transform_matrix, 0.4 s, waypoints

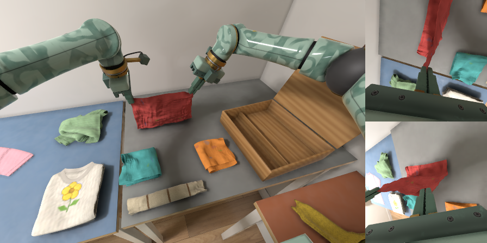R 625 -175 187, 13 49 -86, 6 -87 -49, 2. L 623 57 190, 19 -6 -98, -98 -1 -19, 2. Base. Head -14 46. Camera 174 -20 504, 68 -17 -72, -25 -97 0
right matrix: 0.990 0.060 0.130 0.625 -0.012 -0.870 0.493 -0.175 0.143 -0.490 -0.860 0.187; gripper: 0.002
left matrix: -0.004 -0.981 0.195 0.623 -0.998 -0.008 -0.060 0.057 0.061 -0.195 -0.979 0.190; gripper: 0.002
base: 0.000 0.000 0.000
head: -0.251 0.798

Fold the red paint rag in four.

right matrix: 0.996 0.036 0.077 0.592 -0.007 -0.866 0.500 -0.175 0.084 -0.499 -0.862 0.162
left matrix: 0.001 -0.994 0.112 0.589 -0.999 -0.005 -0.036 0.056 0.036 -0.111 -0.993 0.165; gripper: 0.000
head: -0.248 0.799
